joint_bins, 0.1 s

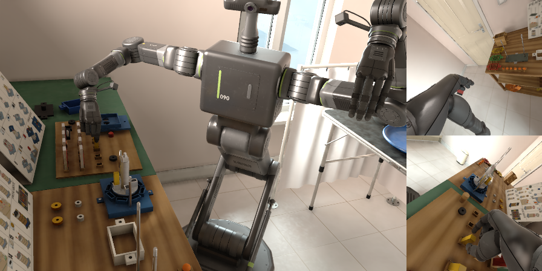R joints 108 114 -116 111 110 -57 -56, 276 -471 68, 0 0 -100, 72 70 0, 14, tips 15 27 124, 15 67 125, 6 44 74, -10 41 66, -21 39 60. L joints 111 62 -48 91 80 -115 24, 418 395 478, 0 0 -100, -100 0 0, 96, tips 15 12 123, 21 -106 124, 4 -106 125, -13 -107 122, -28 -104 102. Torso joints 274. Base. Camera 1345 381 816, -82 -32 -47, -40 91 8

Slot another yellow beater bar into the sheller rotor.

128 128 127 128 128 129 128 38 128 128 128 128 128 128 128 128 128 128 128 128 128 128 128 128 128 128 128 128 128 128 255 128 128 128 128 128 128 128 128 128 128 128 128 128 128 128 128 128 128 128
